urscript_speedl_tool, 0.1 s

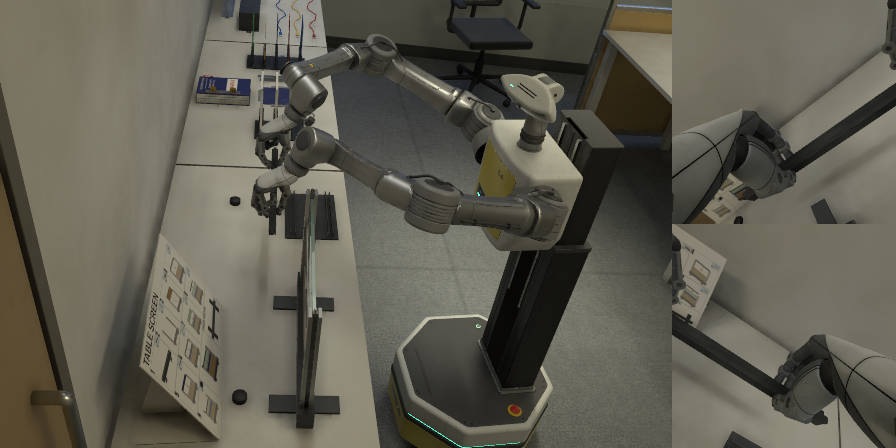R -83 1038 1609, 8 100 -5, -99 8 -6, 13, tips 16 36 133, 26 65 135, 7 65 135, -11 47 60. L -70 1038 1381, 8 100 -2, 100 -8 6, 13, tips 16 -36 134, 26 -65 135, 7 -65 135, -11 -47 60. Base. Camera 1317, 6 61 79, 100 -9 0

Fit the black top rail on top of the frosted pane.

speedl(in_tool([0.204, -0.028, -0.135, 0.00, 0.00, 0.00]), a=5) # right
rq_move(255) # right
set_thumb([0.000, 0.000, 0.000]) # right
set_index([0.000, 0.000, 0.000]) # right
set_middle([0.000, 0.000, 0.000]) # right
set_ring([0.000, 0.000, 0.000]) # right
speedl(in_tool([-0.205, 0.025, -0.135, 0.00, 0.00, 0.00]), a=5) # left
rq_move(254) # left
set_thumb([0.000, 0.000, 0.000]) # left
set_index([0.000, 0.000, 0.000]) # left
set_middle([0.000, 0.000, 0.000]) # left
set_ring([0.000, 0.000, 0.000]) # left
set_base([0.000, 0.000, 0.00])
